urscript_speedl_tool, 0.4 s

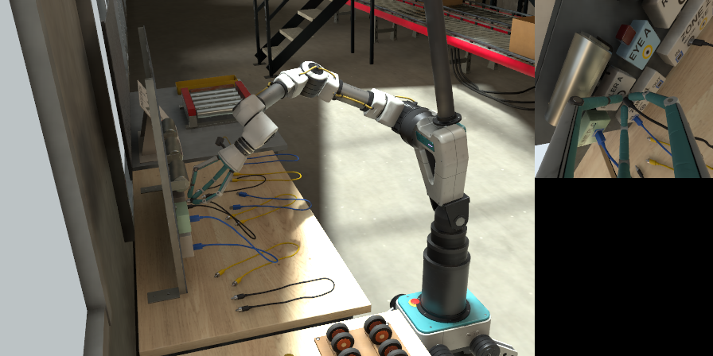R -275 772 1523, -76 63 -18, 61 78 15, 15, tips 0 -9 197, 14 9 199, -14 9 199. Base. Camera 986, -3 43 90, 100 7 0

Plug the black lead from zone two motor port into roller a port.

speedl(in_tool([0.000, 0.027, -0.013, 0.32, 0.02, 0.01]), a=5)
rq_move(226)
set_thumb([0.000, -0.017, 0.005])
set_index([0.000, -0.002, 0.002])
set_middle([-0.003, -0.001, 0.001])
set_base([0.000, 0.000, 0.000])
